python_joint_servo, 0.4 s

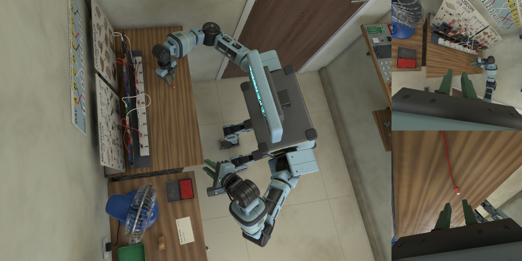R joints 102 60 -63 89 101 -104 -96, 500 -365 74, -20 27 -94, -81 -59 1, 27. L joints 128 45 -39 101 106 -97 -121, 478 186 429, 36 -63 -69, -25 -78 58, 22. Torso joints 355. Base. Camera 669 304 1436, -17 -25 -95, -97 22 11
right.servo_j([1.784, 1.047, -1.099, 1.552, 1.755, -1.808, -1.670])
right.gripper.move(0.027)
left.servo_j([2.232, 0.782, -0.677, 1.761, 1.854, -1.690, -2.107])
left.gripper.move(0.022)
torso.move(0.355)
base.move(0.000, 0.000, 0.000)

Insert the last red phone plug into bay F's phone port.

right.servo_j([1.726, 1.051, -1.120, 1.559, 1.728, -1.740, -1.693])
left.servo_j([2.229, 0.783, -0.677, 1.762, 1.855, -1.688, -2.106])
